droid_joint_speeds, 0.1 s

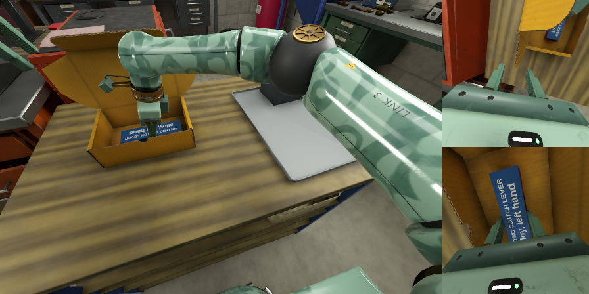R joints 115 -1 -102 62 130 -84 -7, 610 75 37, 6 21 -98, 100 2 7, 47. L joints 119 32 -69 54 132 -126 -23, 693 272 234, 24 -21 -95, -97 -1 -24, 45. Torso joints 172. Base. Head -16 50. Camera 220 -21 379, 62 -18 -77, -27 -96 0

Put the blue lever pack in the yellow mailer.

[-0.01, 0.03, 0.01, 0.05, -0.03, 0.05, 0.00, 0.61, 0.00, 0.00, 0.00, 0.00, 0.00, 0.00, 0.00, 0.59, 0.000, 0.000, 0.000, 0.00, 0.00, 0.00]
